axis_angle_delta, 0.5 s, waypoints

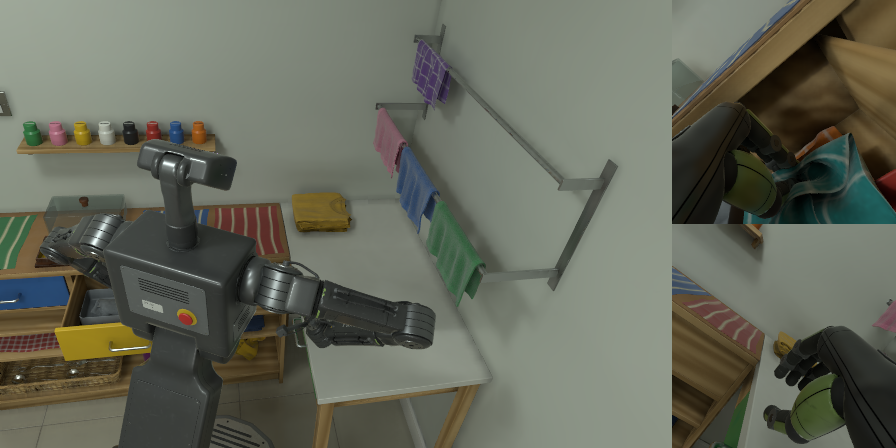R 317 -179 271, 53 33 -78, 66 42 62, 30, tips 15 25 124, 21 69 125, 4 69 125, -12 70 122, -28 71 109. L 373 347 60, 34 15 -93, -84 -39 -37, 1, tips 12 -29 124, 23 -43 123, 5 -47 125, -12 -48 122, -27 -56 108. Base. Camera -696 -493 1383, 78 17 -60, 29 -95 10

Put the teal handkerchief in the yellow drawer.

right gripper: 3.0; thumb: 0.0 0.0 0.0; index: 0.0 -0.1 0.0; middle: 0.0 0.0 0.0; ring: 0.0 -0.1 0.0; little: 0.0 0.0 0.0
left position: 0.7 0.5 -1.0; rotation: -0.33 0.94 -0.10 0.9; gripper: 0.0; thumb: 0.4 -2.0 -0.7; index: -0.3 0.8 -0.4; middle: 0.0 0.6 -0.3; ring: 0.0 0.0 0.0; little: 0.0 0.0 0.0
base: 0.0 0.0 0.0
